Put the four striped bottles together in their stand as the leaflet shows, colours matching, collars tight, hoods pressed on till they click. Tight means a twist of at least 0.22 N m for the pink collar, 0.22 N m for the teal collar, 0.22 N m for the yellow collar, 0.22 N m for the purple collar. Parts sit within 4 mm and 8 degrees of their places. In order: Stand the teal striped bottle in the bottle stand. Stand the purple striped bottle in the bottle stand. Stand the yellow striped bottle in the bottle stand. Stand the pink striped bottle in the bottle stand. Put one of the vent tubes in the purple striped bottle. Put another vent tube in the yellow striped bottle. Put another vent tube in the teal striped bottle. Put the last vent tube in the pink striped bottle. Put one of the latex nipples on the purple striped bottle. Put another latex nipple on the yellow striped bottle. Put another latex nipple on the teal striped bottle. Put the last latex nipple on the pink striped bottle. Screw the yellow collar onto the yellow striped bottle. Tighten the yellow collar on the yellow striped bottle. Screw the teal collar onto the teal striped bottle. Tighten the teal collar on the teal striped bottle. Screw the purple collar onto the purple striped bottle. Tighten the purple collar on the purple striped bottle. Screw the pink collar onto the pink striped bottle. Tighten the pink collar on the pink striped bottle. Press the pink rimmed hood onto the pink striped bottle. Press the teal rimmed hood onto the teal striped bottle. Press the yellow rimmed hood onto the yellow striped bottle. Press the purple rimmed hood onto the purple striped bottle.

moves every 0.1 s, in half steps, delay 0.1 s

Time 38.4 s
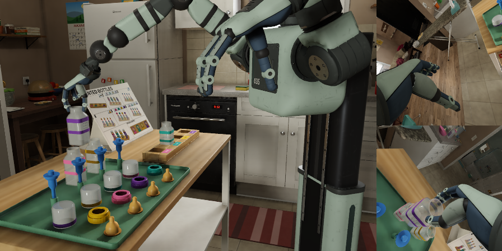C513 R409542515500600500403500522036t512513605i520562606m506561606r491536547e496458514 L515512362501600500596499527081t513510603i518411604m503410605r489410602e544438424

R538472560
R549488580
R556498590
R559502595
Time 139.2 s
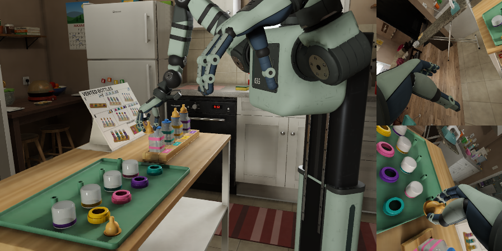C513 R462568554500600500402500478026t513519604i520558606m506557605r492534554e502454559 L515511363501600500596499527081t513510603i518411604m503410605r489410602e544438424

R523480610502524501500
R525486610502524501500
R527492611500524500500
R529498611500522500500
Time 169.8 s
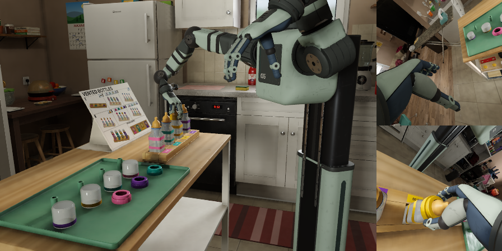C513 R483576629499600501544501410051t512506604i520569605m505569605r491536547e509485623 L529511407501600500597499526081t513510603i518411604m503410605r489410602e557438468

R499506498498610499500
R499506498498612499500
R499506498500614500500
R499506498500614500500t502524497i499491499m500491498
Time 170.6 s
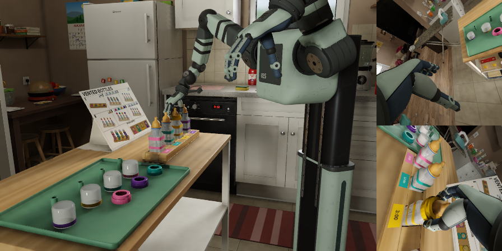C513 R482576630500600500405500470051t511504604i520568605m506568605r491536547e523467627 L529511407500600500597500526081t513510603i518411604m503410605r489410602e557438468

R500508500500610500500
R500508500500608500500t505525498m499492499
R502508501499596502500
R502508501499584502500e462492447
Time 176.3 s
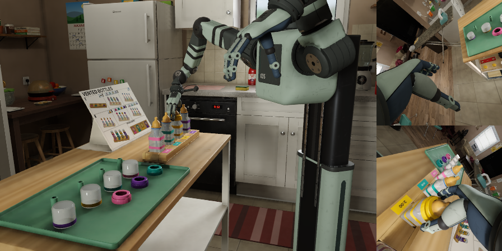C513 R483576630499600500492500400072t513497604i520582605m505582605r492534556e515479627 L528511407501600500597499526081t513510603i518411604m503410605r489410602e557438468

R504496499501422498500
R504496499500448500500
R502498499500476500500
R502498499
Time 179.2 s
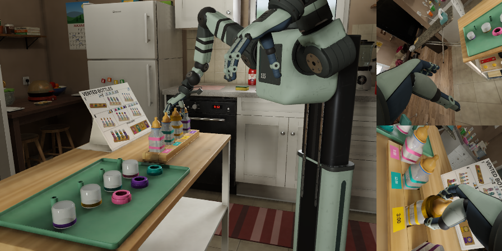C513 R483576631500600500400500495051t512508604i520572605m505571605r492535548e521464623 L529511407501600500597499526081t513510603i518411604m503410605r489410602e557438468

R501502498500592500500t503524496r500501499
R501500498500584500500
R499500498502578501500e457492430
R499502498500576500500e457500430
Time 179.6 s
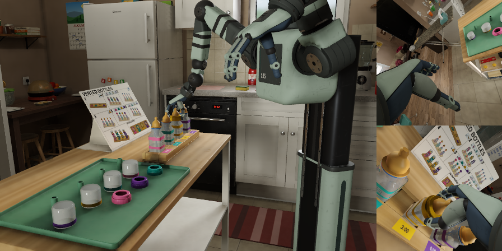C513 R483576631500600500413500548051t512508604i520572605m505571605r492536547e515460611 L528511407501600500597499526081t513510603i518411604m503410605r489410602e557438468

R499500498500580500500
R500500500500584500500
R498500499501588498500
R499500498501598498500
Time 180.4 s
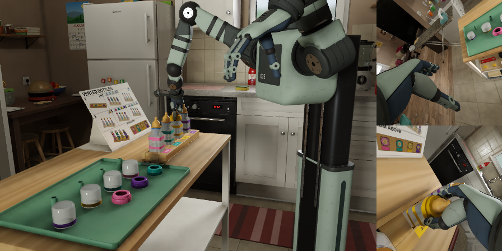C513 R483576631499600501538500593051t513508604i520572605m505571605r492536547e501468592 L528511407501600500597499526081t513510603i518411604m503410605r489410602e557438469

R501502498498606499500t504524496
R501500498498594499500
R501500498498580499500
R501500498500562500500
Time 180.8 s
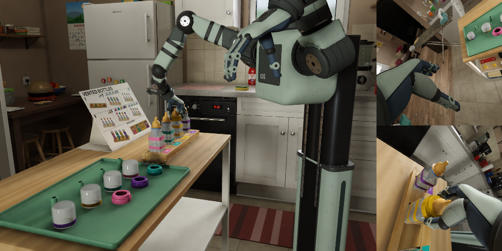C513 R483577631500600500589500546051t512509604i520572605m505571605r492536547e500476599 L528511407501600500597499526081t513510603i518411604m503410605r489410602e558438468

R501498498500546500500
R503498497500534500500
R503500497499528502500t510523497m498487498
R501498496498522501500
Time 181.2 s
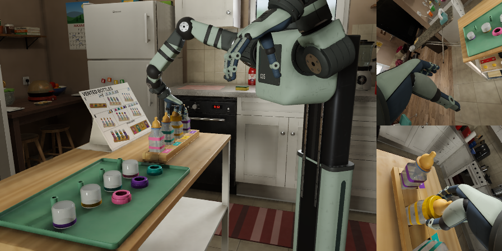C513 R483577631500600501597500523050t507509604i521571605m507572605r492536547e500479603 L528511407501600500597499526081t513510603i518411604m503410605r489410602e557438468

R501498498500516500500t513523497
R502498501500510500500
Rt514522496i496488499
hold
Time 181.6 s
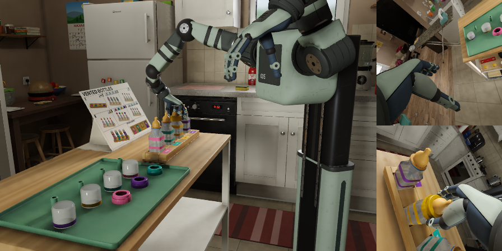C513 R483577630500600500599500515049t508510604i521572605m505571605r492536547e500480604 L528511407501600500597499526081t513510603i518411604m503410605r489410602e557438468

Rt515523496
Rt511516499i498492500m500492499
Rt503505500i500498500m500498500
Rt499500500i501500500m500501500
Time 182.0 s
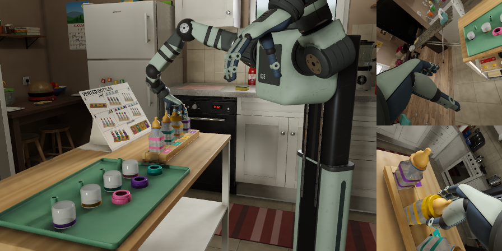C513 R483577630500600500599500514051t508509604i521573605m505572606r492536547e500480604 L529511407501600500597499526081t513510603i518411604m503410605r489410602e557438468

Rt500499500i500501500
hold
Rt501499500i499501500m500501500
Rt501497500i500503500m500503500
Rt503491500i500507500m500507500r500499503
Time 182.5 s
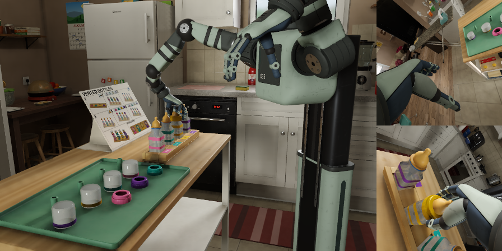C513 R483577631500600500599500513054t507508604i521574605m505574605r492536547e500480604 L528511407501600500597499526081t513510603i518411604m503410605r489410602e557438468

R502494499t504489500i499509500m500509500r500499504
R502472499i499507500m500508500r500500505
R502448492500494500500t503496500i499503500m500503500r500499505
R500430473500472500500i500499500r500499504
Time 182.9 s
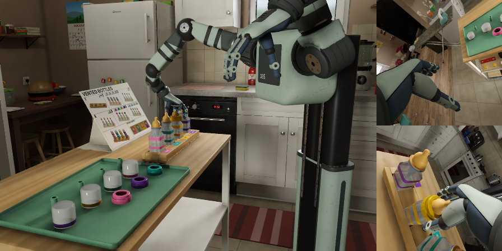C513 R483573630500600500599500514074t511497604i520584605m505583606r492535551e501476603 L528511407501600500597499526081t513510603i518411604m503410605r489410602e557438469

R496426453500448500500i500498500m500499500r500499503
R492438439500428500500m500499500
R491458433500416500500r500500501
R491470433500410500500
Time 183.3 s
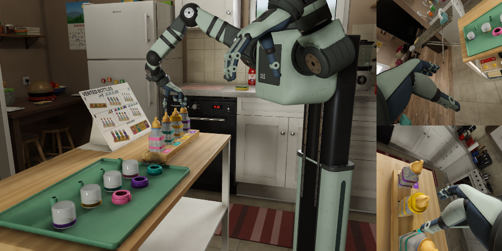C513 R481560620500600500585500553073t512496604i520582605m505583606r492534555e505461590 L529511407501600500596499526081t513510603i518411604m503410605r489410602e557438469

R491476434500410500500
R492478439500410500500
R491480441500410500500
R490482443500410500500
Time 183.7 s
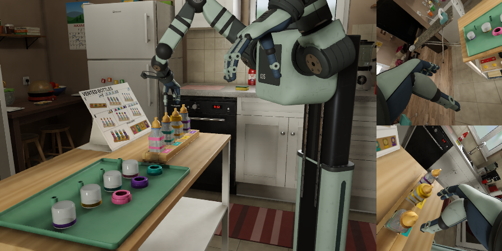C513 R479554605500600500525500597073t512497604i520582605m505583606r492534555e513451576 L528511407501600500597499526081t513510603i518411604m503410605r489410602e557438469

R492484443500412500500
R492488445499412502500
R491492447498410501500
R493498448498410499500
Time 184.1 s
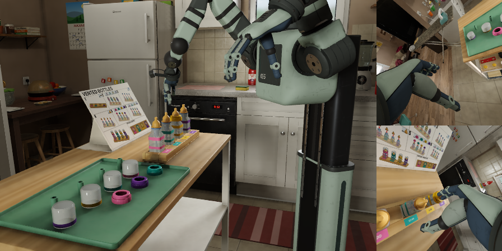C513 R477552593500600500460500591073t512497604i520582605m505583606r492534555e521444571 L529512406501600500597499526081t513510603i518411604m503410605r489410602e557438468

R491502447500410500500
R491508449499410502500
R491512449498410501500
R492516450498410499500e491508583
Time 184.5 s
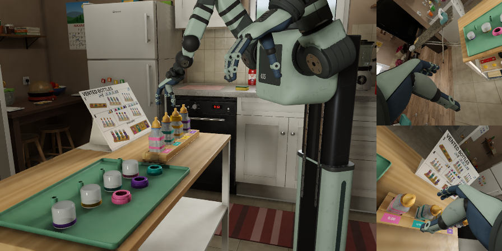C513 R475553583500600500416500554073t512497604i520582605m505583606r492534555e524442578 L529512406501600500597499526081t513510603i518411604m503410605r489410602e557439468

R492522450500410500500e485520598
R493530448500410500500
R491538447498410499500
R491546447498408501500
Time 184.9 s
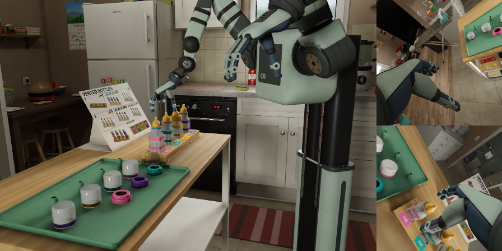C513 R473559569501600500401501483073t512497604i520582605m505583606r492534555e520448598 L529511407501600500597499526081t513510603i518411604m503410605r489410602e557438468

R491552447499408502500
R492558445500408500500
R492560443500408500500
R493562441500408500500
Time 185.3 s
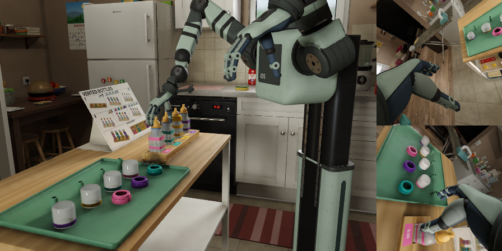C513 R471571558500600501433501426073t512497604i520582605m505583606r492534555e509463606 L528511407501600500597499526081t513510603i518411604m503410605r489410602e557438468

R492564439500408500500
R492566439498408499500
R492566439498410499500
R492564439499416502500
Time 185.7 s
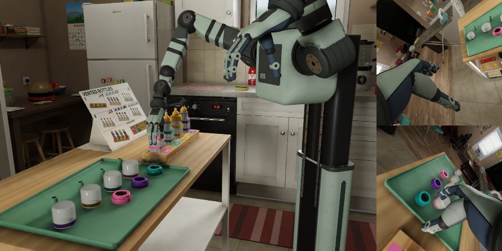C513 R469586544501600500494500400073t512497604i520582605m505583606r492534555e497479593 L528511407501600500597499526081t513510603i518411604m503410605r489410602e557438468

R492560443499424502500
R496548453500440500500
R498536466500458500500
R499518483500480500500
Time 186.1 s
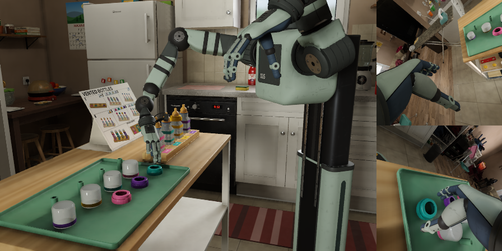C513 R467596535500600500536500407073t512497604i520582605m505583606r492534555e491494579 L528512407501600500597499526081t513510603i518411604m503410605r489410602e557438469

R501504496500494500500
R502498501
hold
hold
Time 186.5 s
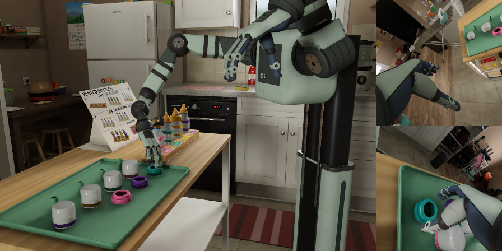C513 R467597533500600500541500409073t512497604i520582605m505583606r492534555e491495578 L529511407500600500597499526081t513510603i518411604m503410605r489410602e558438468

hold
R501500502
R501500504
hold
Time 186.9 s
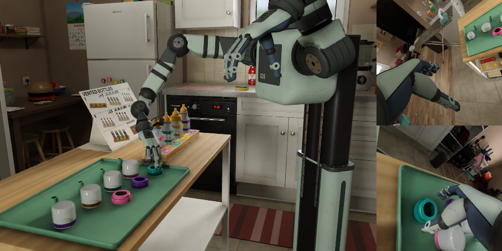C513 R467598533500600500541500409073t512497604i520582605m505583606r492534555e491495578 L528512407501600500597499526081t513510603i518411604m503410605r489410602e557438468

hold
hold
R502514501t500503500i500498500m500498500
R504530499t500506500i500495500m500496500
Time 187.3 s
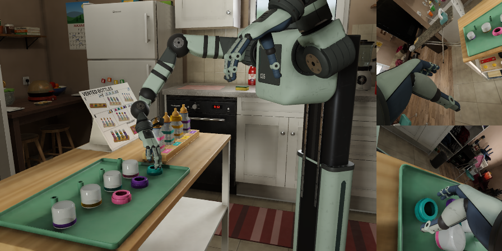C513 R467599534500600500541500409072t512497604i520581605m505582606r492534555e491496578 L529511407501600500597499526081t513510603i518411604m503410605r489410602e557438468

R504532499t500506500i500495500m500496500
R502526501t500506500i500495500m500495500
R503516503t500506500i500495500m500495500
Rt500506500i500495500m500495500
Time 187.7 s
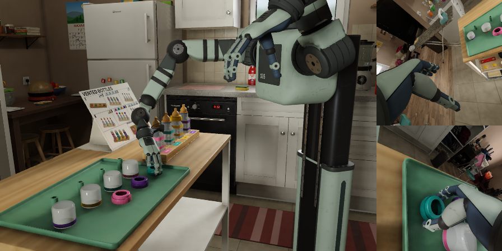C513 R467604533500600500541500409058t513505604i520575605m505576606r492534555e491501577 L528512407501600500597499526081t513510603i518411604m503410605r489410602e557438468

Rt500505500i500495500m500495500
R502498501t500500501i500499500m500495500
Rm500495500
Rt500506500i499497500m500499499
Rt501517498i499493500m500496499r500500498
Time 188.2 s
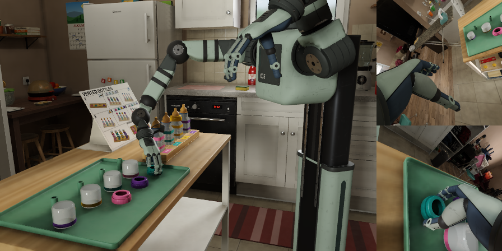C513 R467604533500600500541500409054t512505605i520572605m505571606r492534555e491501577 L529511407501600500597499526081t513510603i518411604m503410605r489410602e557438468

R502496501t501524496i499490499m500492498
R503476505t501523496i499488499m500490498r500500497
R503454511500498500500i499486499m500488498
R504434526499494502500r500500498
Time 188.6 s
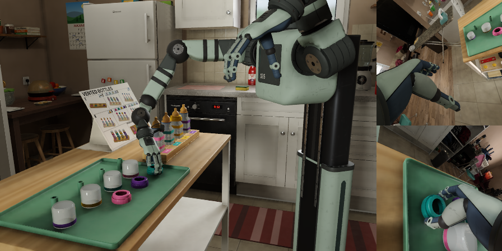C513 R467601534500600500541500409050t512509604i520572605m505572605r492534553e491497578 L528512407501600500597499526081t513510603i518411604m503410605r489410602e557438468

R506424542500490500500r500500498
R507416552500488500500t502522496i499487499m500489498r500500498
R509414559498486499500
R508414561501482498500r500500498
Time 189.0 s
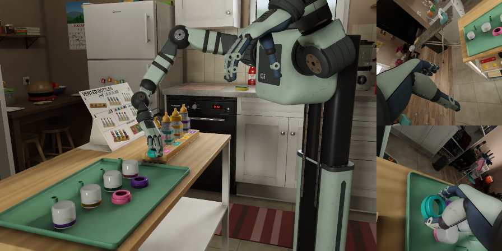C513 R468585543499600500548500412050t512509604i520571605m505571605r492534550e494482584 L529511407501600500597499526081t513510603i518411604m503410605r489410602e557438468

R508414563501482498500
R509416566500482500500e529446536
R509422572500480500500r500501499
R511430579501476498500
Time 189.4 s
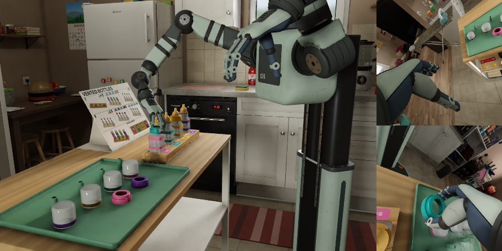C513 R469567557499600500559500419050t512509604i520571605m505571605r492534549e501469591 L528512407501600500597499526081t513510603i518411604m503410605r489410602e557438468

R512440585501472498500
R511454593501470498500
R512470598500470500500r500501499
R513488600500470500500
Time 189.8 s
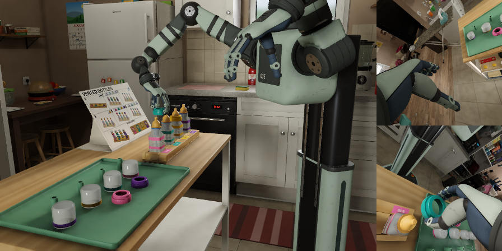C513 R471556576500600500574500433050t512509604i520571605m505571605r492535548e505464596 L529511407501600500597499526081t513510603i518411604m503410605r489410602e557438468

R513502600502470501500
R512514591502474499500
R512518577501480498500
R508516561500484500500
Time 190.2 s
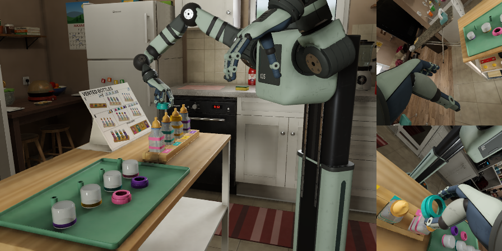C513 R473558598500600500587499451050t512509604i520571605m505571605r492536547e503468598 L528511407501600500597499526081t513510603i518411604m503410605r489410602e557438468

R507512546502488501500t503523496
R505506525
hold
hold
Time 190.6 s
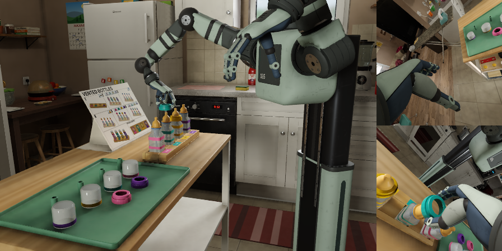C513 R473560604500600500590500455050t513509604i520571605m505571605r492536547e502470599 L528511407501600500597499526081t513510603i518411604m503410605r489410602e557438468

hold
hold
hold
R504498499
R505498497
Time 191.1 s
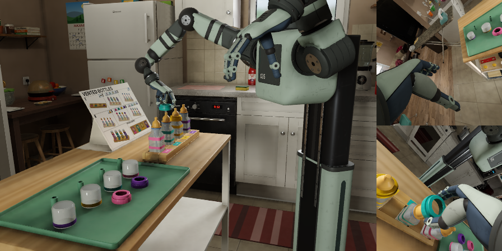C513 R473560604500600500589500455050t513509604i520571605m505571605r492536547e502470599 L528511407501600500597499526081t513510603i518411604m503410605r489410602e557438468

hold
hold
hold
R502512501
R502528499
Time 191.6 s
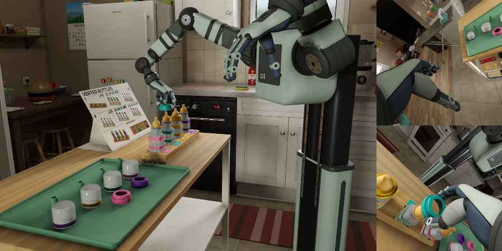C513 R474560604500600500589500455050t513509604i520571605m505571605r492536547e502470598 L528511407501600500597499526081t513510603i518411604m503410605r489410602e557438468

R502542499
R502548499
R502546501
R504536499
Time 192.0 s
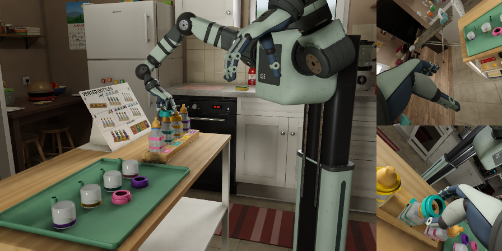C513 R473570604500600500589500455050t513509604i520571605m505571605r492536547e499477598 L528511407501600500597499526081t513510603i518411604m503410605r489410602e557438468

R504526499
R502520499
R502516499
R502512499
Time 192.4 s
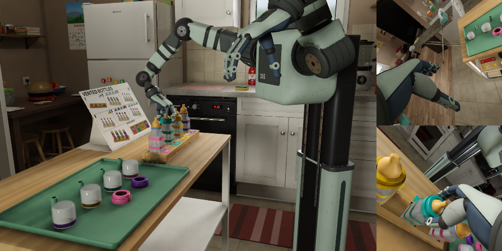C513 R474575604500600500589500455050t513509604i520571605m505571605r492536547e497480598 L528511407501600500597499526081t513510603i518411604m503410605r489410602e557438468

R502506499
hold
R502504501
hold
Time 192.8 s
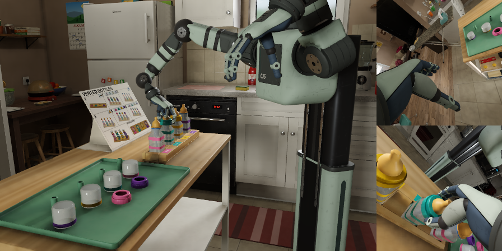C513 R474576604500600500589500455050t513509604i520572605m505571605r492536547e497481598 L529511407500600500597499526081t513510603i518411604m503410605r489410602e557438468

R502504501500504500500
R502506501500526500500
R504506501500554500500
R504508501499584502500
R504508501499602502500e550482589
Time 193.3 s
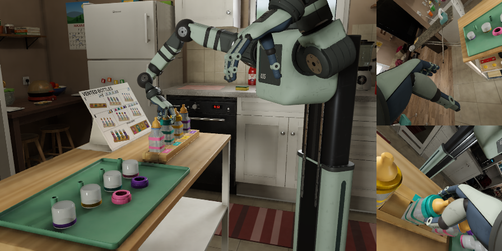C513 R474576604500600501575501434050t513508604i520571605m505571605r492536547e501479607 L529512406501600500597499526081t513510603i518411604m503410605r489410602e557438468

R504508501500610500500t501523496m500491499
R502508499500612500500
R502508499500614500500
R502510499498614499500
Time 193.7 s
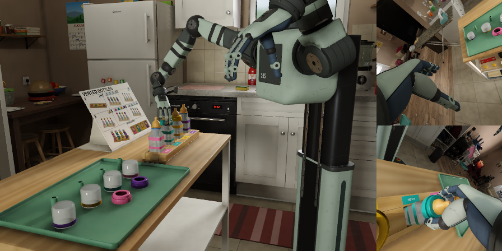C513 R473576604500600501505501400050t512508604i521571605m505571605r492536547e514473623 L529511407500600500597500526081t513510603i518411604m503410605r489410602e557438468

R503510497498612499500
R503510497500612500500
R502510499500612500500t504524497i498490499
R502510499500612500500
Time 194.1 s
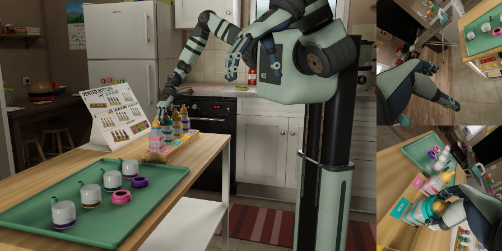C513 R474576604500600501431500428050t510507604i520570605m505570605r492536547e524468629 L529511407500600500597500526081t513510603i518411604m503410605r489410602e557438468

R502512499501608498500e503492497
R504512499501604498500t506524497
R504512499500594500500e466498469
R504512499500582500500e453500456
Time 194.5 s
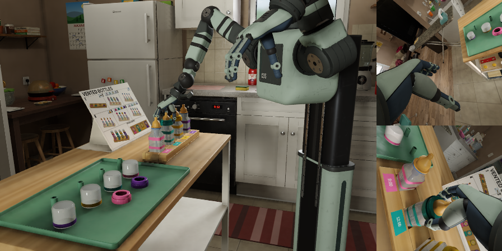C513 R474576604500600501400500504050t510507604i519570605m505570605r492536547e522465624 L529511407500600500597500526081t513510603i518411604m503410605r489410602e557438468

R504512499501574498500e439500433
R504510499501572498500t503524497m500491499
R502510499500574500500
R502510499500574500500
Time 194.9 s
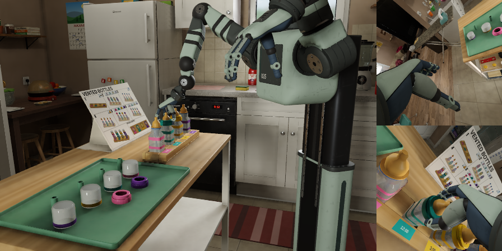C513 R474576605500600500412500548050t510508604i519570605m505570605r492536547e510463608 L529511407500600500597499526081t513510603i518411604m503410605r489410602e557439468

R502510499500582500500
R502510499500598500500
R502510499500610500500
R502510499501612498500
